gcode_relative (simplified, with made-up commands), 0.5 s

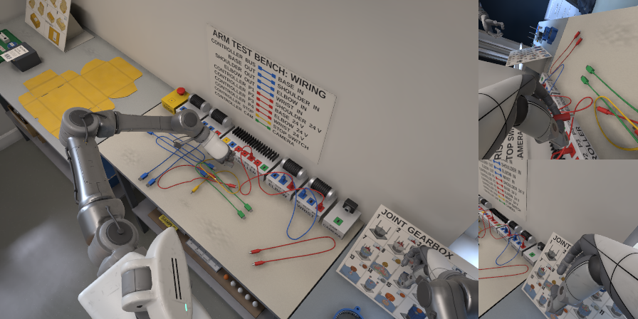R 562 -331 1123, -13 32 -94, 93 37 0, 10, tips 17 32 122, 18 70 124, 7 47 81, -11 43 71. L 608 341 944, 52 -6 -85, 11 99 0, 0, tips 18 -40 120, 19 -62 122, 7 -49 67, -11 -47 60. Base. Camera 11 -271 2058, 45 42 -79, 68 -73 0

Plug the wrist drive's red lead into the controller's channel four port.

T1 G91 G1 X0.0 Y0.0 Z0.0 A0.0 B0.0 C0.0 S10.0
T2 G91 G1 X49.7 Y-23.3 Z-6.3 A-1.6 B-15.8 C12.6 S0.0
T2 M100 (index) 0.0 1.0 -1.0
